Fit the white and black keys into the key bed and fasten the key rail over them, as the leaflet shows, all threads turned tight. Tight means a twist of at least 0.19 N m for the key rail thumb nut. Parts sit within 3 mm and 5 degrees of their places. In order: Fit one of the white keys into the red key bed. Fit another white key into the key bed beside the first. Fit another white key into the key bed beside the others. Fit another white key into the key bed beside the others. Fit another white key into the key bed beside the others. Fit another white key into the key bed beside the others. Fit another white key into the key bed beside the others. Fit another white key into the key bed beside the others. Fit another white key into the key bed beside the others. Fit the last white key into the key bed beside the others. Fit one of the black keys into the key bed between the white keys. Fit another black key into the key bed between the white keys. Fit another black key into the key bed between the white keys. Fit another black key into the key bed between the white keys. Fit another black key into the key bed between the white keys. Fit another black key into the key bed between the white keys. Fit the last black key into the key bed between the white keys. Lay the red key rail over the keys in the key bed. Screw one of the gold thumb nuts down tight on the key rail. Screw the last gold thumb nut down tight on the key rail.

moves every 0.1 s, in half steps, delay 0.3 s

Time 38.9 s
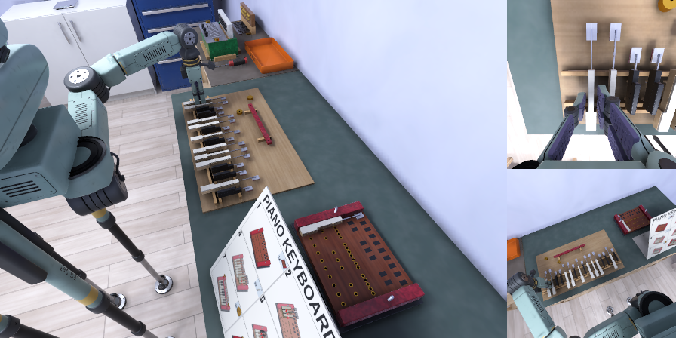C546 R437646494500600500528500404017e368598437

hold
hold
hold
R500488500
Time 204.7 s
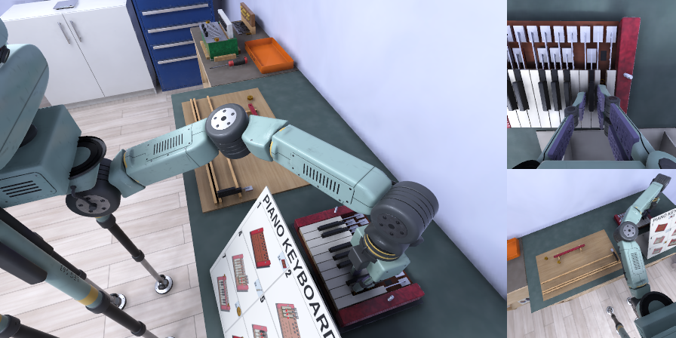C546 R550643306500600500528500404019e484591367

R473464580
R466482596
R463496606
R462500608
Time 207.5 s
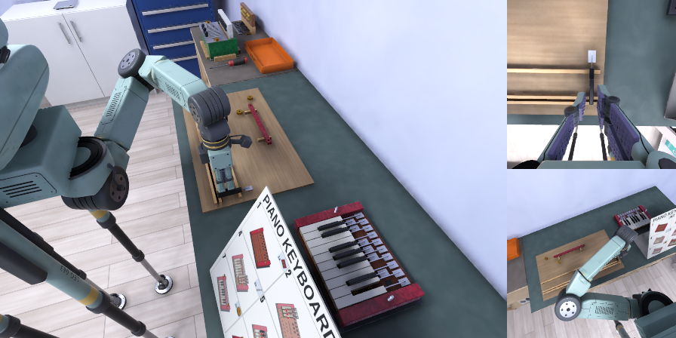C546 R473638371501600500529500404019e413588438

hold
R501512498
R501522498
R501524498
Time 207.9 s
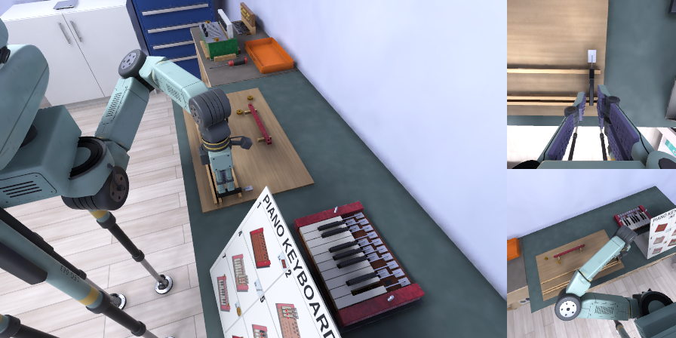C546 R473639371500600500529500404019e413588438

R500518500
R500510500
hold
hold
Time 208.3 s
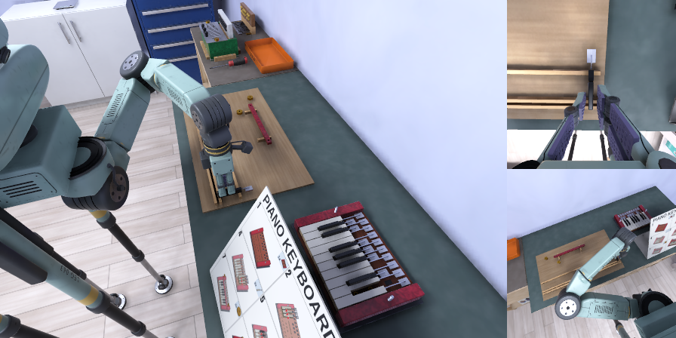C546 R473643371500600500529500404019e413590438

R500500500500500500481
hold
hold
hold
hold
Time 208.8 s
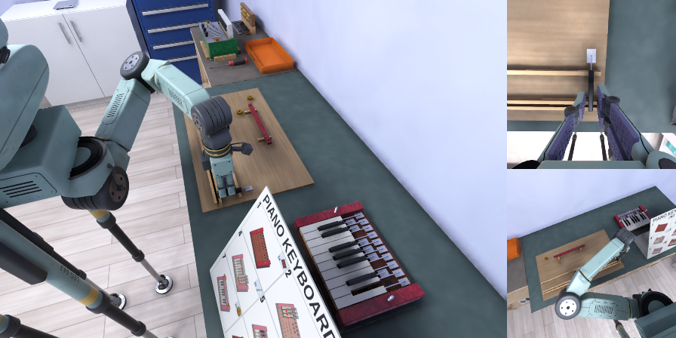C546 R473644371500600500529500404017e414590439

hold
hold
hold
R500498500
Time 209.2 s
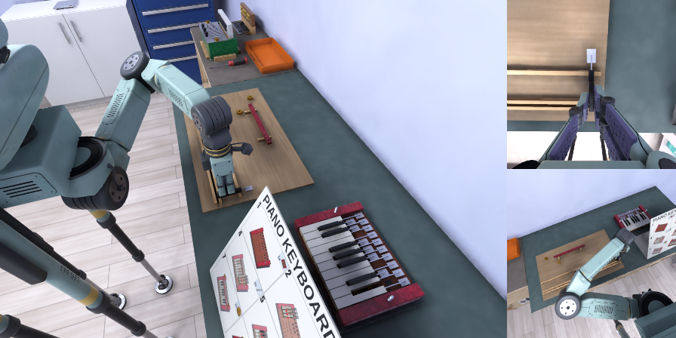C546 R473644371500600500529500404008e414590439

R500488500
R500474500
R500458500
R500446500
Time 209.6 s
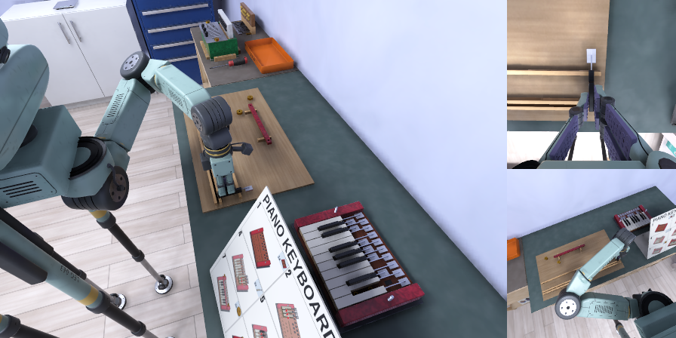C546 R473644371500600500529500404008e414590439

R500444500
R500452500
R500468500
R500480500
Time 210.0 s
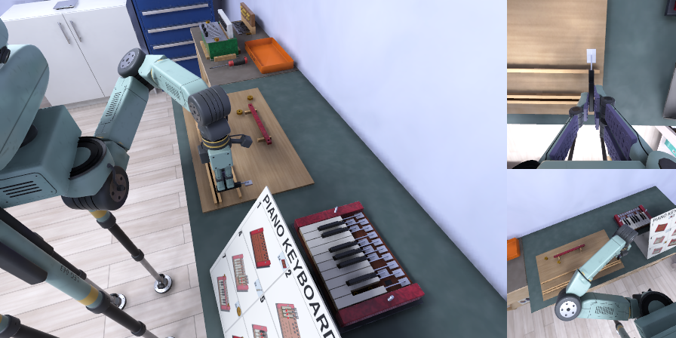C546 R473636371500600500529500404008e413587437

R500490500
hold
hold
hold
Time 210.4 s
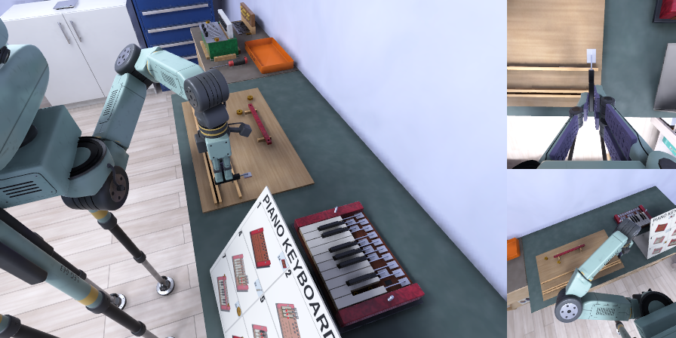C546 R473628371500600500529500404008e413584436

hold
B504500500
B516500500
B531499500
B539498500
B536498500
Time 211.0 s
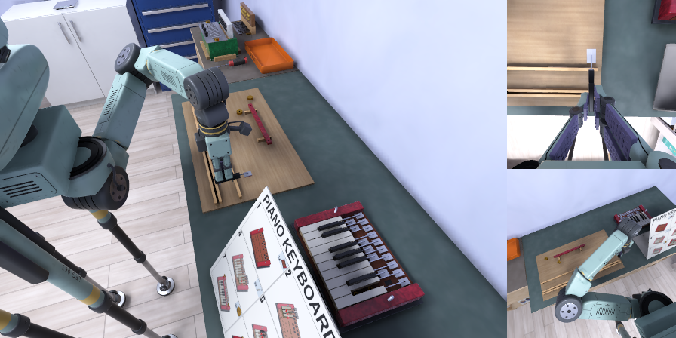C546 R474627371500600500529500404008e413583436

B520499500
R496496499
hold
hold
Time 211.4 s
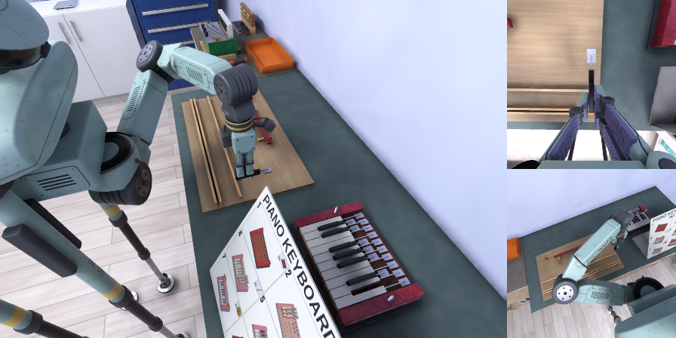C546 R489628375500600500529500404008e426583439

hold
hold
hold
R518500501
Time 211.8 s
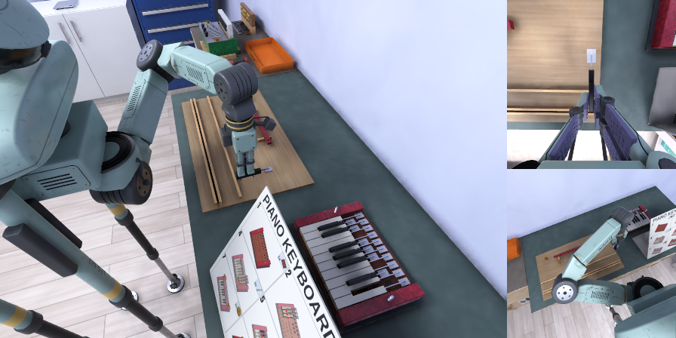C546 R488628375500600500529500404008e427583440

R541500502
R570500504
R589500503
R605500497
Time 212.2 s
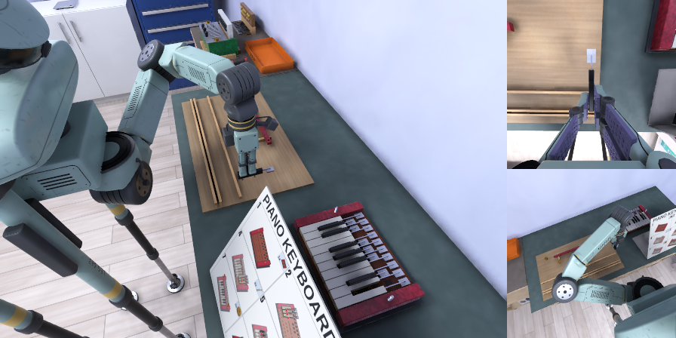C546 R490628375500600500529500404008e428583440

R610500488
R606500470
R597500453
R584500433
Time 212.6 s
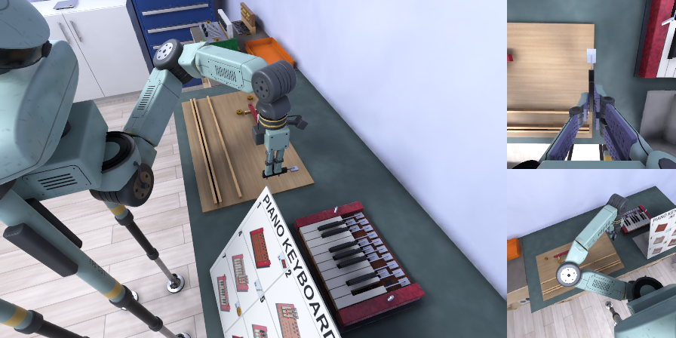C546 R509628375499600500529500404008e441582435

R570500416e586502440
R555498404e590524441
R545500394e585524435
R538500392e573510427
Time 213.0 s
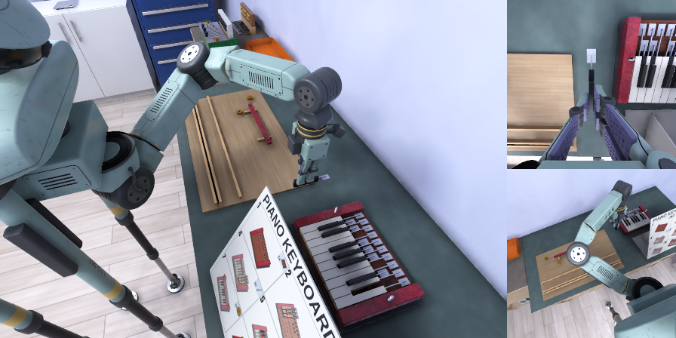C546 R528628364499600500529500404008e460580425

R535500394
R535500394
R537500394
R537500394499502498500
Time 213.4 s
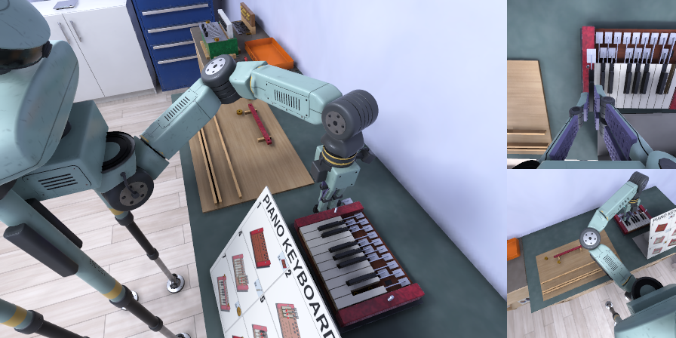C546 R537628343499600500529501404008e477583411

R537500394
R534502395
R532504403500500500500
R524516430
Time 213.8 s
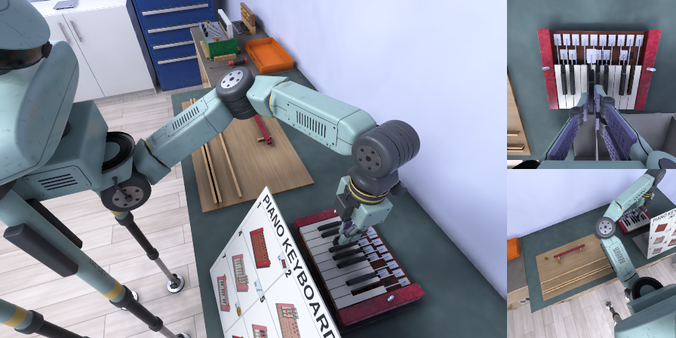C546 R545628321500600500528500404008e489583393

R515526454
R509526478
R503522490
R501516498
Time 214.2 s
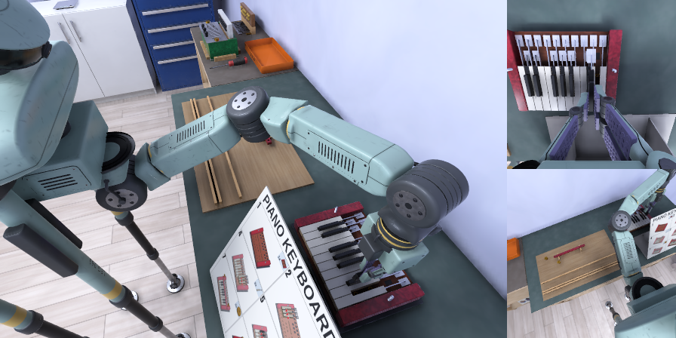C546 R551630304499600501528501404008e496585374

R500512500
R500508500
hold
hold
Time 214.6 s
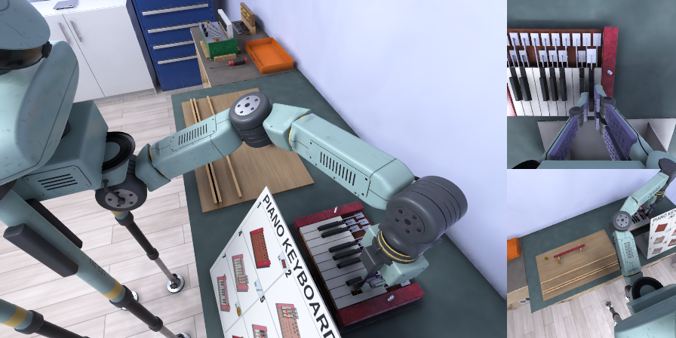C546 R552634302500600500528500404008e497587372

hold
R500500500
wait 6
R501510498
R501518498
R500524500
R500524500
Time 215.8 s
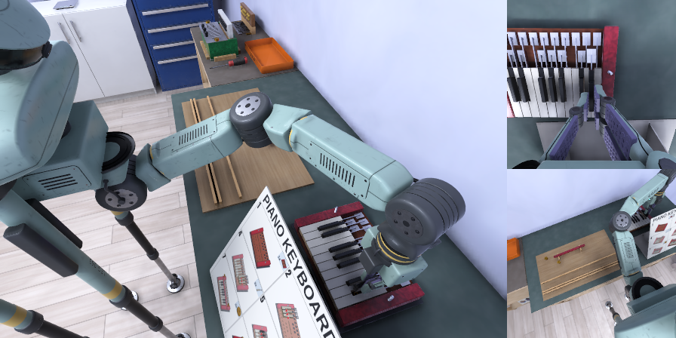C546 R552635301500600500528500404008e497587372

R500522500
R500516500
R499508502
hold
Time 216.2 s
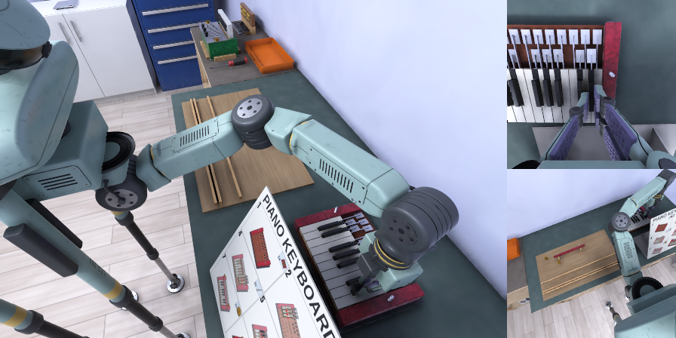C546 R552640301500600500528500404008e498589373

R500500500
hold
R500500500500500500522
hold
hold
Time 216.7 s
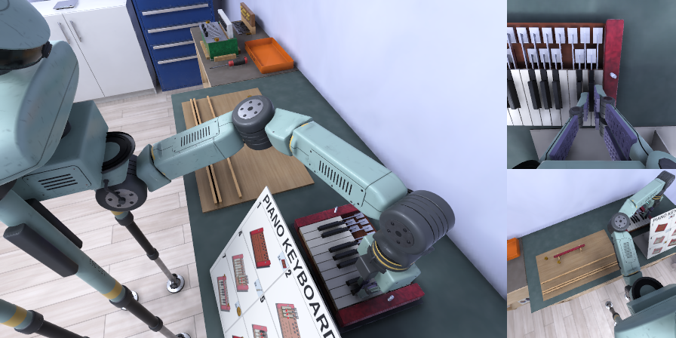C546 R552641301500600500528500404008e498590373

hold
hold
hold
R500500500
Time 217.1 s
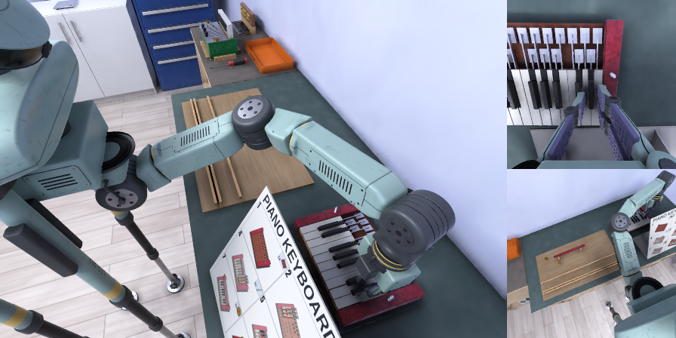C546 R552641301500600500528500404024e498590373

R499484502
R497464510
R486458542500498500500
R474468574500494500500
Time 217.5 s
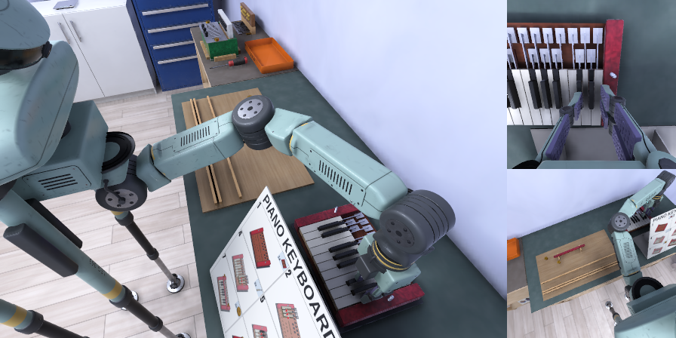C546 R552641301500600500528500404030e498590373

R467482601500484500500
R462492608500476500500
R461498614500468500500
R461500614499462502500e444494600
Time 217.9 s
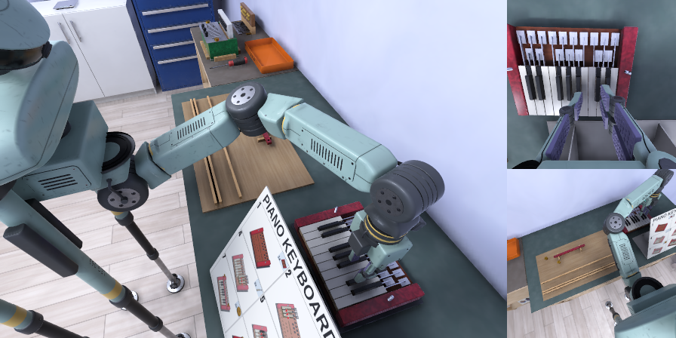C546 R548634312500600500531500405030e495586380

R461502614499460502500e442500593
R464502610499460502500e445520588
R461500612501460502500e441522583
R461500614501460502500e432512578
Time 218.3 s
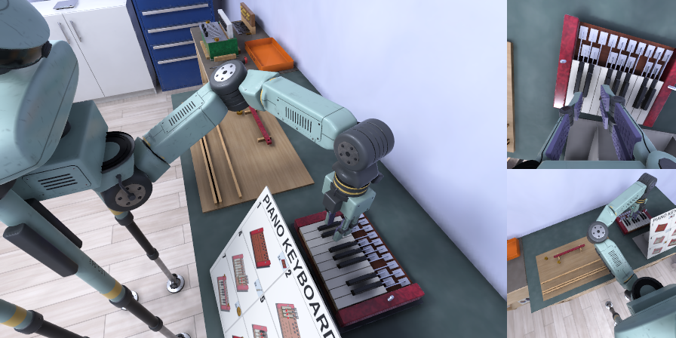C546 R540633335501600500552499415030e484583402

R461500612499460502500
R463500612499460502500
R463502614501460502500
R462500610502462501500
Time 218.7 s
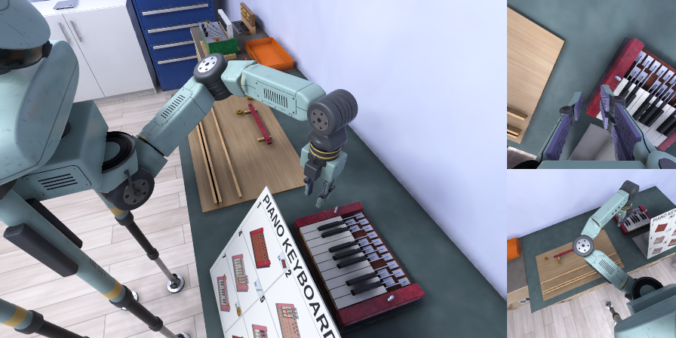C546 R532633358501600500574499433030e471586420

R462500610502462501500
R463500612500460500500e417506541
R464500610499462502500e422508533
R462500610499462502500e424506526
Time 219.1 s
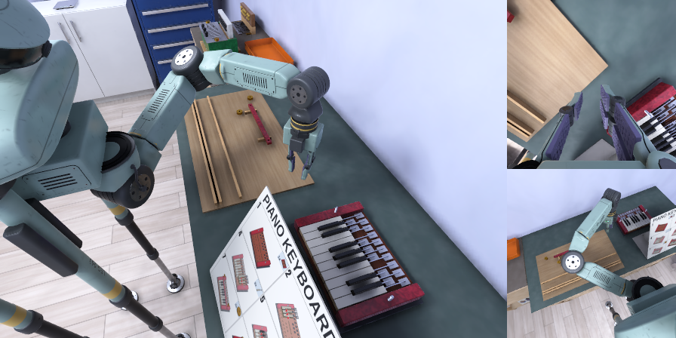C546 R524633381501600500590499456030e453585432

R461500612502460501500e425504522
R461500612502460501500
R461500612502462501500
R461500612499462502500
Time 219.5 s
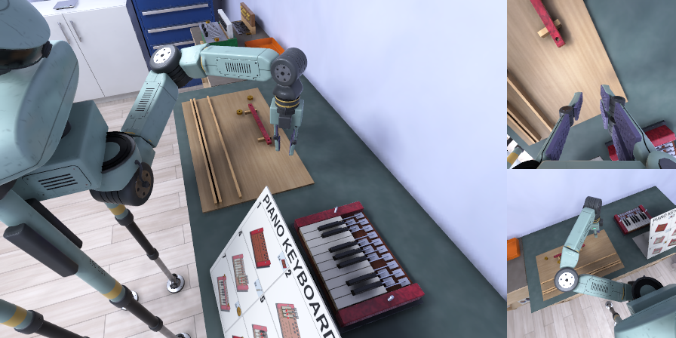C546 R516633404500600499599499483030e436586439

R462500610500464500500
R464500610502466501500
R463500612502474501500
R464500610502482501500
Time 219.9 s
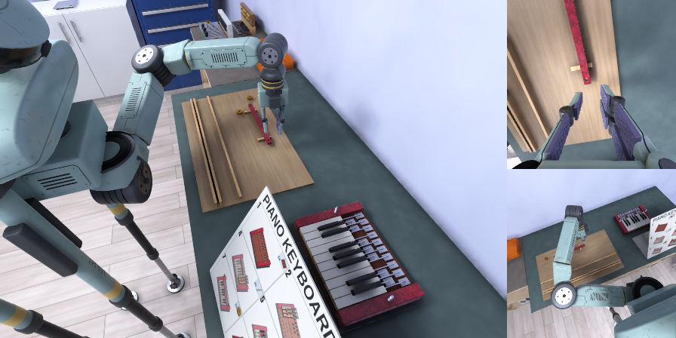C546 R508633427500600499599500511030e422587442

R462500610
R464502604e477502500
R471514585
R481524557
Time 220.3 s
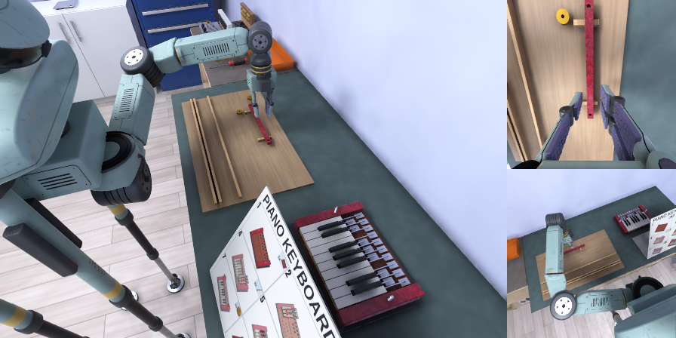C546 R501633450500600500596500528030e413588443

R489528530
R497526512
R499520502
R502514501
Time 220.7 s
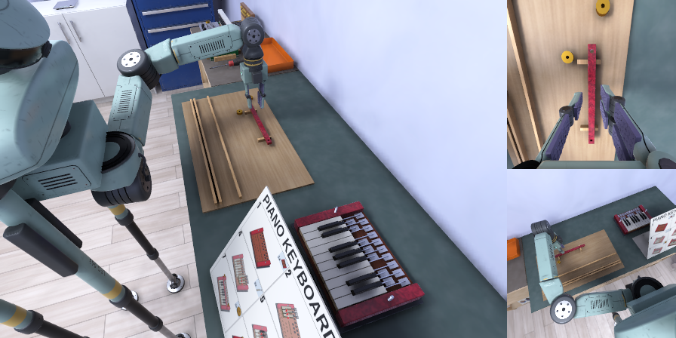C546 R495636466500600500596500528030e409590443

R500508500
hold
R500502500
hold
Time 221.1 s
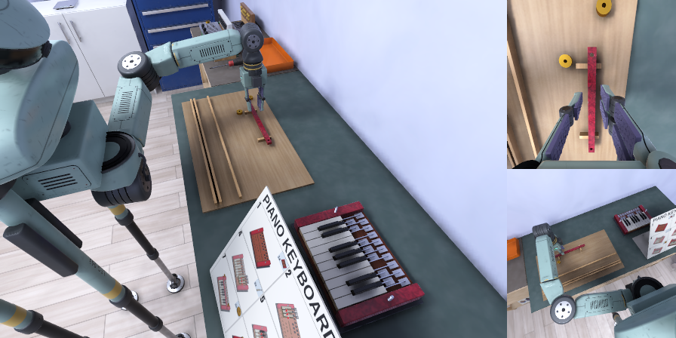C546 R495640467500600500596500528030e408592444

hold
R501512498
R501524496
R502532499
R502530499
R501526498
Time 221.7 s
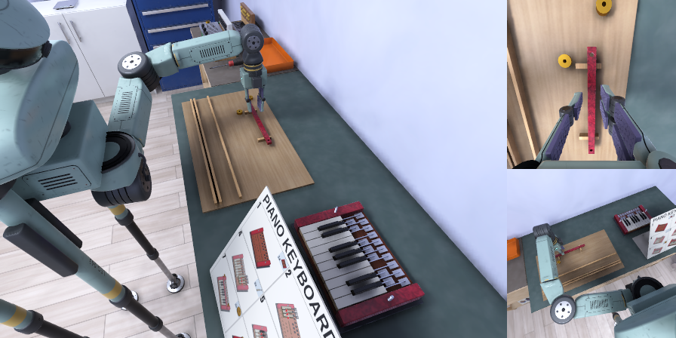C546 R495641467500600500596500528030e408593444

R500518500
R500510500
hold
hold
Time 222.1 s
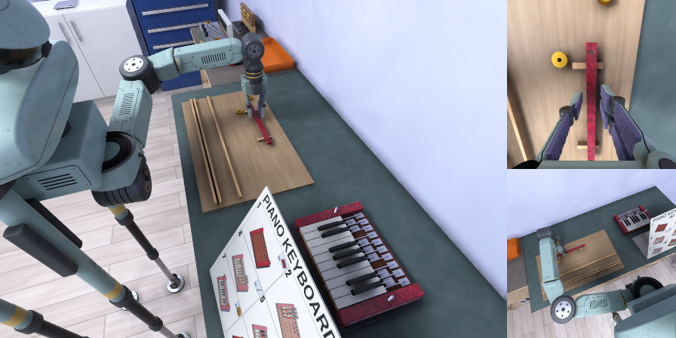C546 R495648466500600500596500528030e408596445

hold
R500500500500498500470
hold
hold
hold
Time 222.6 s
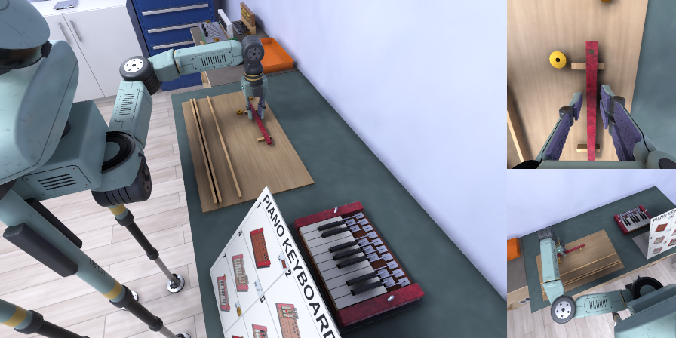C546 R495649466500600500596500528030e408596445

hold
hold
hold
hold
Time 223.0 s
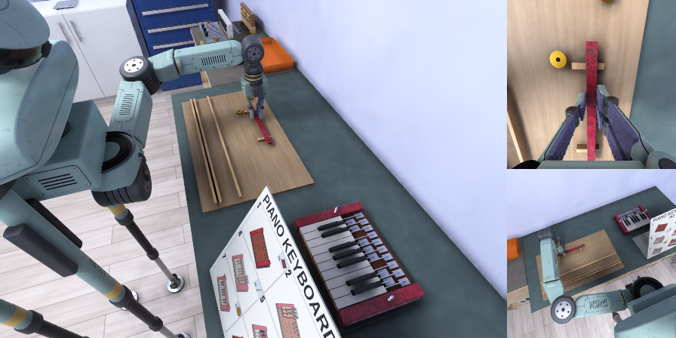C546 R495649466500600500596500529016e408596445

R500490500
R500472500
R500444500
R501418498
